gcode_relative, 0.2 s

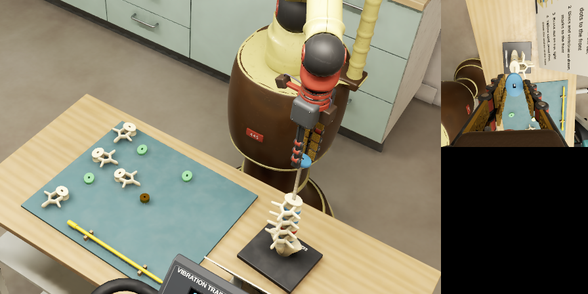R 546 305 381, -1 -1 -100, 100 -7 -1, 32. Base. Camera 1500 678 1417, -60 -37 -72, -57 82 5

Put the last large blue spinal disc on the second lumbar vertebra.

G91 G1 X-0.1 Y0.8 Z-12.1 A0.4 B-0.2 C0.0 S27.4
